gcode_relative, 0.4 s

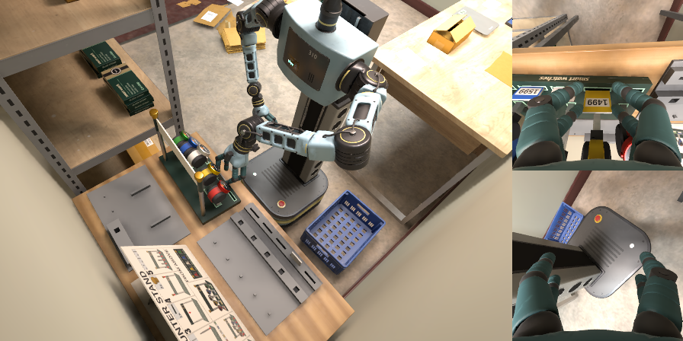R 63 -168 562, 6 61 -79, 63 -64 -45, 112, tips 19 -66 131, 19 66 131, -19 66 131, -19 -66 131. L 511 102 910, 37 -3 -93, 4 100 -2, 38, tips 19 27 131, 19 -27 131, -19 -28 131, -19 28 131. Base. Camera 860 562 1880, -39 -36 -85, -78 62 9

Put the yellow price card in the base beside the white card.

T2 G91 G1 X0.5 Y3.3 Z-4.9 A-4.0 B-0.2 C0.1 S37.8
